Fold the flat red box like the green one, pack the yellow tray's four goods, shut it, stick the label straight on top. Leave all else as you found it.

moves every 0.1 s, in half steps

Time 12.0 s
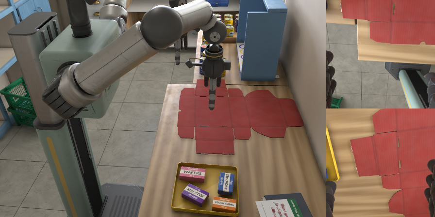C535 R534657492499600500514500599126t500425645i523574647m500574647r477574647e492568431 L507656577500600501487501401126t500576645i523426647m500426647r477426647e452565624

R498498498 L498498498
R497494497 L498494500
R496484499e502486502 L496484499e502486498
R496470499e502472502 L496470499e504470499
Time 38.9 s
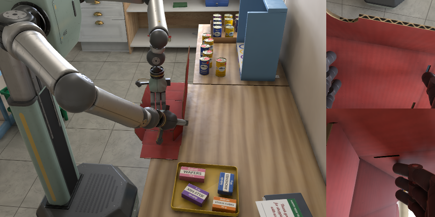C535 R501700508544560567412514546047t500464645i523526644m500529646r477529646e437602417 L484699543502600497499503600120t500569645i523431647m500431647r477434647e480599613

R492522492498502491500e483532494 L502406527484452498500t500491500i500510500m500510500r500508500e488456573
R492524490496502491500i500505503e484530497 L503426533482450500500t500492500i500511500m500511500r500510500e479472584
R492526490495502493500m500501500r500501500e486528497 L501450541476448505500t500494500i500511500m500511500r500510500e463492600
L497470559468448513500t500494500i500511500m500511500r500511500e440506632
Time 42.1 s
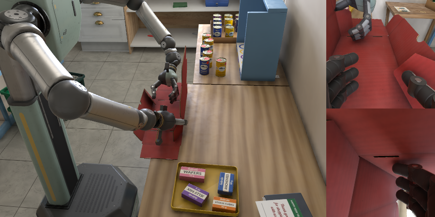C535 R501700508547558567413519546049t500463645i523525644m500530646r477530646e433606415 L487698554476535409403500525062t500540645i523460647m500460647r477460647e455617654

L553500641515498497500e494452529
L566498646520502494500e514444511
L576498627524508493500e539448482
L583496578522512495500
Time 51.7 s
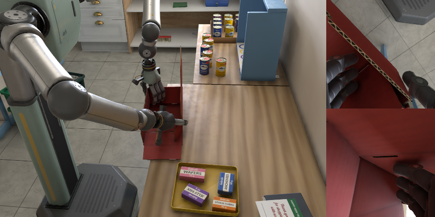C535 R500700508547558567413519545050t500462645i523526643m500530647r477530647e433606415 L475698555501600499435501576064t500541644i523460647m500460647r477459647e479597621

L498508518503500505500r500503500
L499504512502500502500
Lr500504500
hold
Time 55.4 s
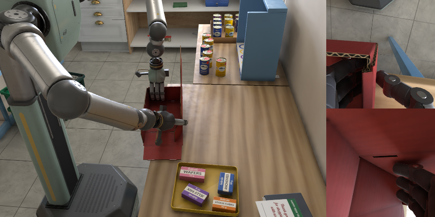C535 R500700508547558566413519545051t500462645i523525643m500530647r477530647e433606415 L482701563500600501505499600004t500500640i523478645m500478645r477474645e478592625

L505496487i500509498m500508498
Lt500480488i500511497m500509498r500504499
Li500511497
Lt500480487
L502496490
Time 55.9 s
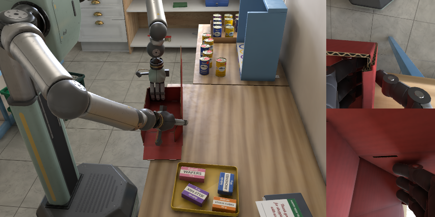C535 R500700508547558566413519545051t500462645i523525643m500530647r477530647e433606415 L482701563500600501505499600004t500499642i523478645m500478645r477477644e478592625

L503496495
L502496498t500480488
L502496498m500510497
L502498498t500480488i500513497m500512497r500506499
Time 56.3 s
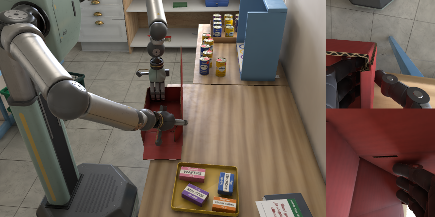C535 R500700508547558566413519545051t500462645i523525643m500530647r477530647e433606415 L482701563500600500505500600004t500498642i523477646m500477646r477476644e478592626

L502502498i500514496r500507498
L501510496
L501518496
L501518496
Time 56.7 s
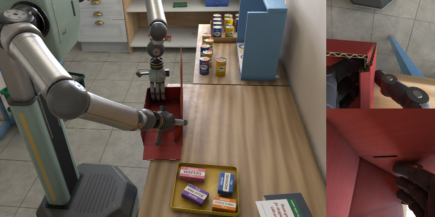C535 R500700508548558566413520545051t500462645i523525643m500530647r477530647e433606415 L482701564500600500505500600003t500498642i523477646m500477646r477476644e478593626

L500518498t500479485r500505499
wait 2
L501518496
Lt500485491i500510498m500509498r500504500
L501514496t500496498i500503500m500503500r500501500
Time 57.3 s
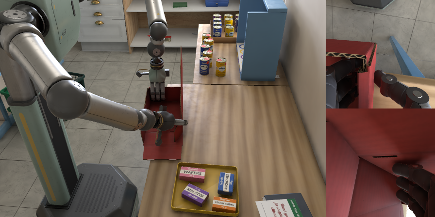C535 R500700508548558566413520545051t500461645i523525643m500530647r477530647e433606415 L482701564500600499505501600003t500497641i523476646m500476646r477476644e477593627

L501508496t500501500i500500501m500500501r500500499
L501504496i500499500m500499500r500499500
L499496496500500500500t500501500r500499500
L500484490i500499499m500499499r500499500
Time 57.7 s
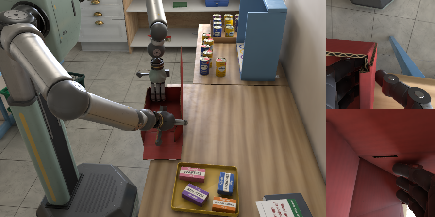C535 R500700508547558566413519545051t500461645i523525643m500530647r477530647e433606415 L482702563500600500505500600007t500500642i523475646m500475646r477475644e478593627

L505474487t500502499i500497499m500497499r500497500
L511456486502500500500t500509500i500492500m500492500r500492501
Re501518506 L519438490t500518500i500489501m500489501r500490502e504456493
L521428497t500523500i500489501m500489501r500491502
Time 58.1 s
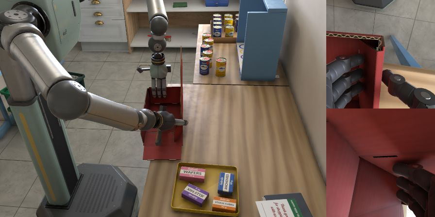C535 R500700508547558566413519545051t500461645i523525643m500530647r477530647e433606414 L485693561500600500505500600027t500511644i523467646m500467646r477467646e478588625

L523430507t500524499i500494500
L522450523500500500500t500512500i500499500m500499500
L517474534t500503501i500503500m500503500
L510494527t500497501i500505500m500504500r500499500
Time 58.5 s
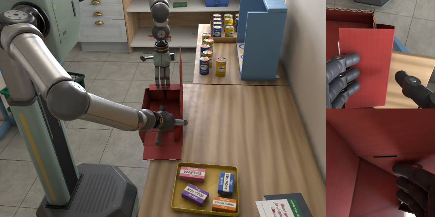C535 R500700508548558566413520545051t500462645i523525643m500530647r477530647e433606414 L489682565500600500505500600050t500530644i523462647m500462647r477462647e476581630

L504508511i500505500m500504500
L502518502i500504500m500503500
L502526500i500503500m500503500
L501534504i500503500m500503500r500501501
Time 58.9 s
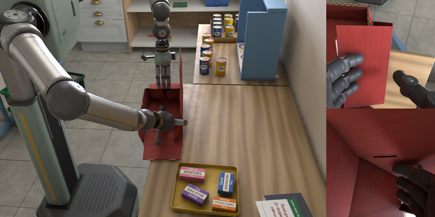C535 R500700508548558566413520545051t500462645i523525643m500530647r477530647e433606415 L490682566500600499505501600044t500527645i523467647m500465647r477461646e476581632

L500540508i500503500m500503500
L501544513i500504500m500504500
L501546515i500504501m500504501
Lr500502502
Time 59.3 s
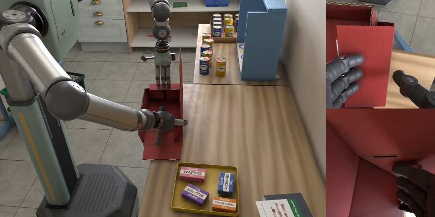C535 R500700508548557567413520545051t500461645i523525643m500530647r477530647e433607415 L490684565501600495506505600042t500527645i523468646m500467646r477461645e475583634

Li500505501m500504501r500502502
Li500504502
Lm500503502
L500526510
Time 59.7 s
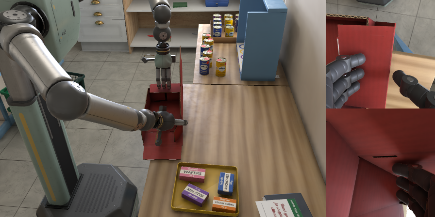C535 R500700508548558566413520545051t500462645i523525643m500530647r477530647e433607415 L490685565500600496505504600040t500527645i523470646m500469646r477462647e475584633

Lm500502501
Lr500500501
Lm500501501
hold
Lr500499501
hold
hold
hold
Lm500500501
Li500502501
hold
Lr500498500
hold
hold
hold
Lm500500501
hold
hold
Li500503501
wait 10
Li500504501
hold
hold
hold
hold
hold
Lm500499501
Lm500499502
hold
hold
hold
hold
hold
hold
hold
hold
Li500505501
hold
hold
hold
hold
hold
hold
hold
hold
hold
Lm500498501
hold
hold
Lr500499500
hold
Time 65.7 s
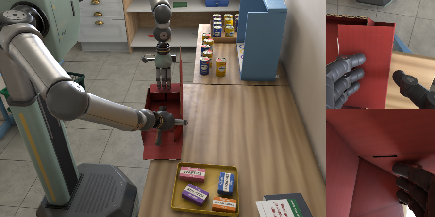C535 R500700508548558566413520545051t500462645i523525643m500530647r477530647e433607415 L490685566499600496505504600041t500527645i523470647m500468646r477462647e475584633

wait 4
Li500505500
hold
hold
Lm500498502
hold
Li500505501r500500501
hold
L500524510504500499500t500508500i500497501m500489502r500491500
R497528493498502502500 L500520510494500501500i500495501m500487501r500489500
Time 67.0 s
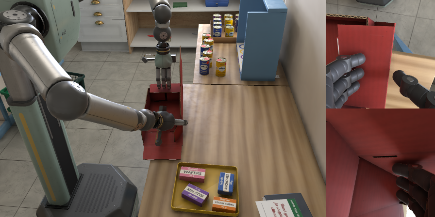C535 R500700508548557566413520545051t500462645i523525643m500530647r477530647e433607415 L490685566500600495505505600042t500528645i523469647m500468647r477461647e475584634

R498528491497502503500 L501516506482500500500i500494501m500486501r500489500e480510545
R498530491497502503500 L500512498473498500500i500494501m500486501r500498500
R498530491497502503500 L500510490469498501500i500494501m500493500r500503500
R498530489 L500510484465500500500i500494500m500504499r500505499
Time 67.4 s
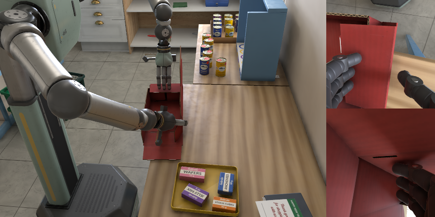C535 R501700508546559567412517545050t500462645i523525643m500530647r477530647e433606415 L490687565498597476504524597063t500534645i523463647m500454648r477453647e469587646

R496530489498502502500 L502510484465500500500i500496500m500508499r500504500
L499508485473500500500m500508499r500504500
L498506481484500498500m500500499r500501500
L497504475i500505499m500501500r500504500
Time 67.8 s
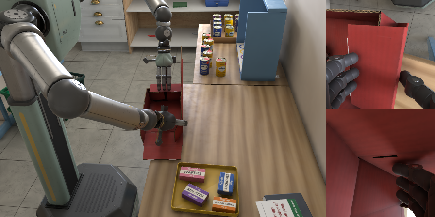C535 R501700508545559567412516545050t500463645i523525643m500530647r477530647e433606415 L489689562498590457505543590056t500535645i523460647m500461646r477457647e463593654

L498502473500500500500i500505499m500504500r500505500
L497502475504500501500r500505500
L497506479508500500500i500504500m500505500r500505500
L496508483513500499500t500500501m500504500r500505500
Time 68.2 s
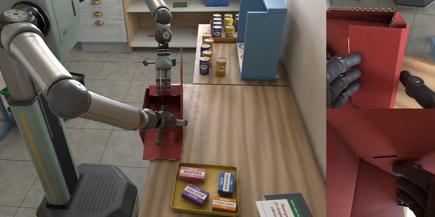C535 R501700508545559567412516545050t500463645i523525643m500530647r477530647e433606415 L489689557498591459505541591054t500536645i523464646m500464646r477462647e466593649

L493512486521500498500t500498500i500501500m500501500r500501500
L488518489531500501500t500494499i500503500m500502500r500501500e545484426
L485522495537500500500m500503500
L482530498539500498500
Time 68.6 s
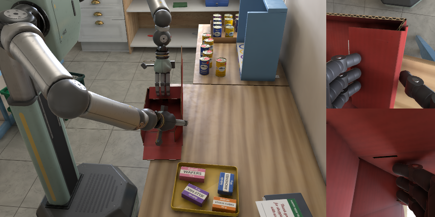C535 R501700507546559567412516545050t500463645i523525643m500530647r477530647e433606415 L488690555500597476505524597053t500535645i523464646m500464646r477464646e473589637

L480540500539500500500t500494499i500504500m500504500r500502500
L479548503536502502500t500493499r500503500
L480554506533502501500t500491498i500505501m500505501r500504500
L479556510528502502500t500489498
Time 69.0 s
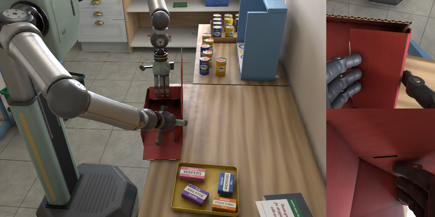C535 R501700507546559567412516545050t500463645i523525643m500530647r477530647e433606415 L488689553501599489504511599054t500537645i523465644m500465644r477464645e478587626

R502502498500500500500 L502502498500500500500
Lt500486498i500504503m500504503r500503502
Lt500486498i500505501m500505501r500504501
L493502496t500486497i500505500m500505500
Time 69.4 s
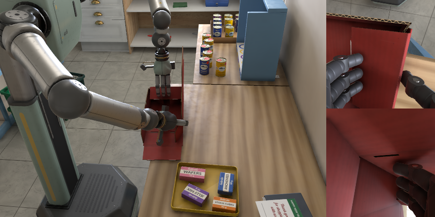C535 R501700507545559567412516545048t500464645i523526644m500530647r477530647e433605414 L489689553501599488503512599052t500536645i523467646m500467646r477467646e477588628

Lt500485497r500503500
Lt500484497i500505500m500506500r500504500
Lt500483496i500506499m500506499r500504499
Lt500484497i500505500
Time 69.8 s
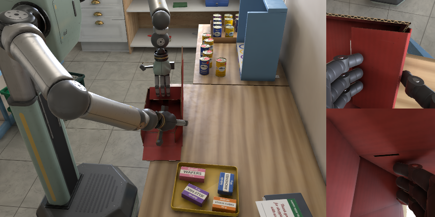C535 R501700507545559567412517545048t500464645i523526645m500530647r477530647e433605414 L489689553502599489503511599052t500536645i523467646m500467646r477467646e478587627

Lt500487498i500504500m500504500r500502500
Lt500488498r500501500
L498504500t500489498i500503500m500503500
R498510502 L499502504504504501500t500493499i500501500m500501500r500499500
R498516500 L500500508503506503500t500501500i500497501m500496501r500495501
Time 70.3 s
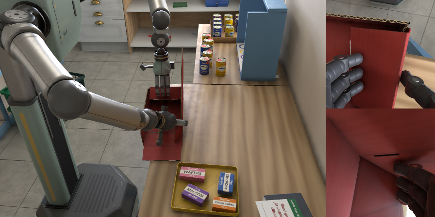C535 R501700507545559567412517545048t500464645i523526645m500530647r477530647e433605414 L489688553501599489504511599051t500535645i523466646m500466646r477467646e478587627

R497522497 L499494512505504503500t500506500i500494501m500494501r500493501
R497526495 L501488515508502502500t500507500i500494500m500494500
R495530493498502500500 L502480519508502500500m500495500
R495534493 L505472526511502498500
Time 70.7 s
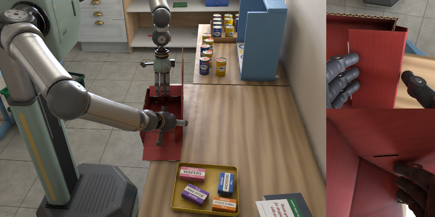C535 R501700507545558568412517545049t500464645i523526644m500530647r477530647e433606415 L489686556500600493506507600062t500540645i523460647m500460647r477461647e478585627

L503464531513500499500m500499500
L502460537510500500500i500501500r500499500e494464507
L501460543508500500500i500501500m500501500e490454518
L497458549504498501500e482450533
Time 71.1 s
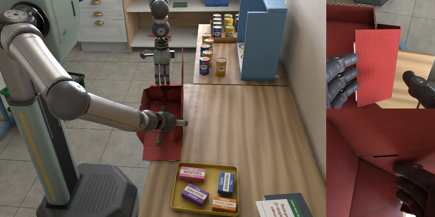C535 R501700507545558568412516545049t500464645i523525643m500530647r477530647e433606415 L489679563500600500507500600065t500541645i523460646m500459647r477460647e476577629

L496458556498492502500e471462559
L490464563489484502500e454480586
L481472567479470503500
L476482564470456506500
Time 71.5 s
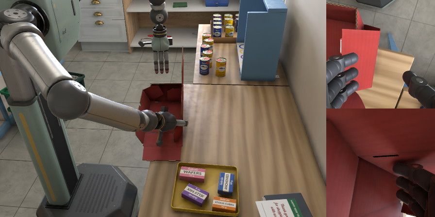C535 R501700507545558568412516545049t500464645i523525643m500530647r477530647e433606415 L486670577500600492494508600064t500542645i523460646m500460647r477460647e466572648

L470494553465448509500
L462504543462442512500
L456508531461436518500
L454508525456430523500
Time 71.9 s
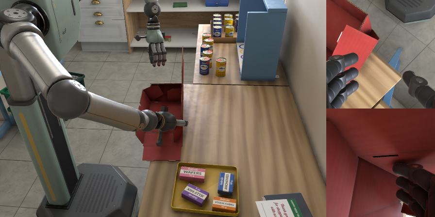C535 R501700507545558568412516545049t500464645i523525643m500530647r477530647e433606415 L478670586501594465451531582064t500542645i523460646m500460647r477460647e442581672

L453506516454430525500
L454504512453430527500
L459504509453434527500
L464506506453440527500
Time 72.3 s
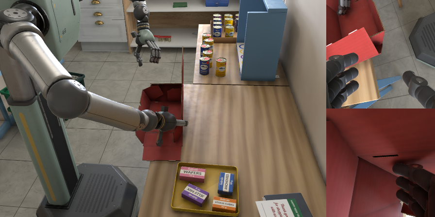C535 R501700507545558568412516545049t500464645i523525643m500530647r477530647e433606415 L468670589510578438414538534064t500542645i523460646m500460647r477460647e413588684

L467514503451444528500e399512511
L471524502446444529500e427508506
L478530499446446531500e467496503
L480534500450450530500e510492502
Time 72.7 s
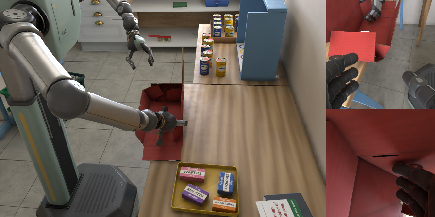C535 R501700507545558568412516545049t500463645i523525643m500530647r477530647e433606415 L462675589526553419404519482064t500542645i523460646m500460647r477460647e397588686

L486528499460460522500e529500498
L490520500472472514500e527508498
L498508500486486507500
L500502498496496501500
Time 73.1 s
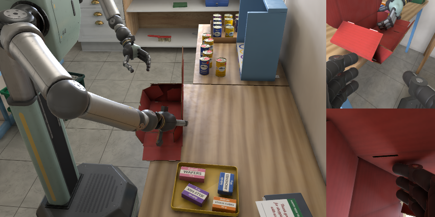C535 R501700507545558568412516545049t500463645i523525643m500530647r477530647e433606415 L459679589538540416409501460064t500542645i523460646m500460647r477460647e402589686

hold
hold
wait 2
L503498497
L505498497
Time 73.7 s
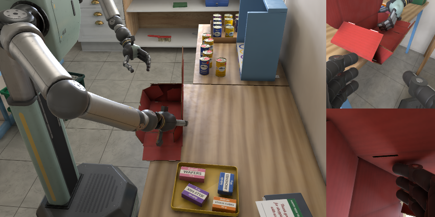C535 R501700507545558568412516545049t500463645i523525643m500530647r477530647e433606415 L460679589538539416409501459064t500542645i523460646m500460647r477460647e402589686

hold
hold
L503502497501502496500
L514504493509516479500
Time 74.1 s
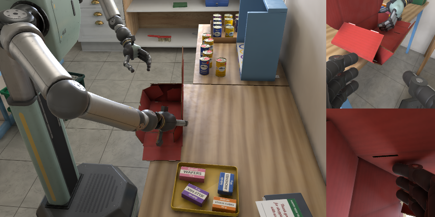C535 R501700507545558568412516545049t500463645i523525643m500530647r477530647e433606415 L460679589538539416409503459064t500542645i523460646m500460647r477460647e403589685

L526506492517534459500
L536508487523546442500
L536512485527552434500
L534514483525552434500
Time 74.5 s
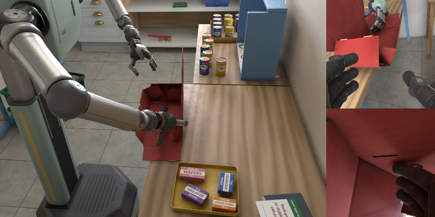C535 R501700507545558568412516545049t500463645i523525643m500530647r477530647e433606415 L466681587527540412410542492064t500542645i523460646m500460647r477460647e411592684

L535514479523552433500
L541518474519552434500
L546518469514550438500
L553520465512552435500
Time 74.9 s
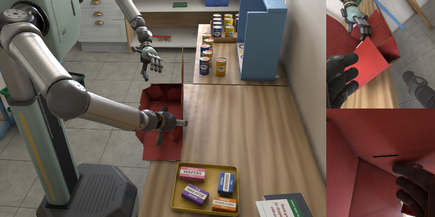C535 R501700507545558568412516545049t500463645i523525643m500530647r477530647e433606415 L474684582512542410445578529064t500542645i523460646m500460647r477460647e424596680

L554522461510552437500
L550518460508548444500
L539512464507536459500
L527504463508526473500
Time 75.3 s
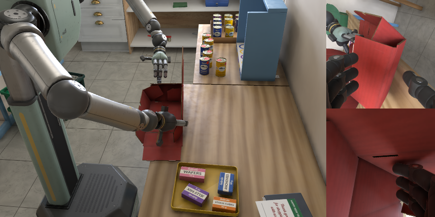C535 R501700507545558568412516545049t500463645i523525643m500530647r477530647e433606415 L484688574498545411492589545064t500542645i523460646m500460647r477460647e440600672

L515500460512516484500
L508494457516508491500
L501492459524504495500
L498490461531502497500
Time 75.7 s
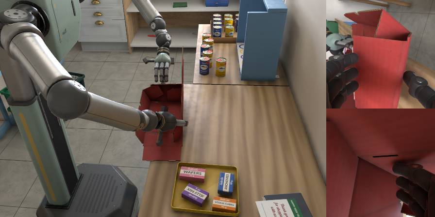C535 R501700507545558568412516545049t500463645i523525643m500530647r477530647e433606415 L486688566495556417504583556064t500542645i523460646m500460647r477460647e447598668

L498490461535500498500
L497494458537500498500e549474462
L497500458537500498500e555472453
L497504458535500500500t500499500e560474444
